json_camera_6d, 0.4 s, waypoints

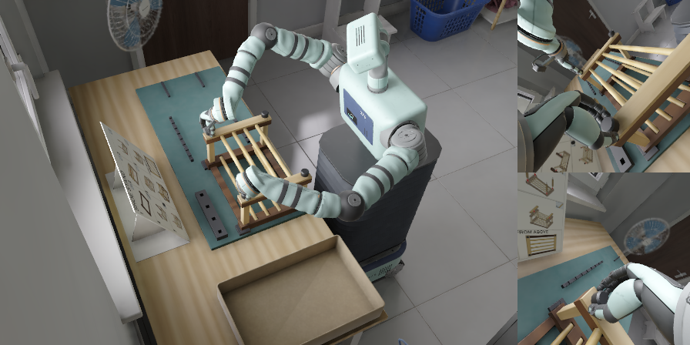R -179 -146 1804, -1 64 77, -61 -61 50, 24, tips 13 20 104, 18 56 105, 3 57 105. L -44 68 1623, -1 65 76, 39 70 -60, 24, tips 13 -20 104, 18 -58 106, 3 -56 105. Base. Camera 1489, 1 -64 -76
{"right": {"position": [-0.179, -0.146, 1.804], "rotation": [-0.795, 0.460, -0.396, -0.607, -0.614, 0.504], "gripper": 0.024, "thumb": [0.013, 0.020, 0.104], "index": [0.018, 0.056, 0.105], "middle": [0.003, 0.057, 0.105]}, "left": {"position": [-0.044, 0.068, 1.623], "rotation": [0.922, -0.288, 0.260, 0.388, 0.702, -0.597], "gripper": 0.024, "thumb": [0.013, -0.020, 0.104], "index": [0.018, -0.058, 0.106], "middle": [0.003, -0.056, 0.105]}, "base": [0.000, 0.000, 0.000]}

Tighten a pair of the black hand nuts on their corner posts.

{"right": {"position": [-0.176, -0.147, 1.802], "rotation": [0.010, 0.764, -0.645, -1.000, 0.001, -0.015], "gripper": 0.029, "thumb": [0.012, 0.018, 0.104], "index": [0.018, 0.059, 0.105], "middle": [0.003, 0.060, 0.105]}, "left": {"position": [-0.042, 0.068, 1.622], "rotation": [0.242, -0.740, 0.627, 0.970, 0.192, -0.149], "gripper": 0.034, "thumb": [0.014, -0.016, 0.104], "index": [0.018, -0.064, 0.106], "middle": [0.003, -0.062, 0.105]}, "base": [0.000, 0.000, 0.000]}
